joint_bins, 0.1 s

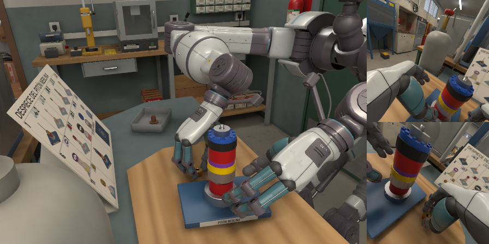R joints 133 31 -97 119 56 -82 88, 697 36 30, 0 -1 -100, 100 7 0, 15, tips 21 38 154, 34 75 155, 9 73 154. L joints 73 65 -32 138 36 -74 115, 691 221 102, 46 -58 -67, -78 -62 0, 82, tips 21 -8 153, 33 -110 155, 9 -111 155. Torso joints 265. Camera 959 557 427, -37 -83 -41, -91 42 -4

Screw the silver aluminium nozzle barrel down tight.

128 128 128 128 128 128 128 1 128 128 128 128 128 128 128 128 128 135 115 121 127 121 117 128 179 128 128 128 128 128 128 128 128 128 128
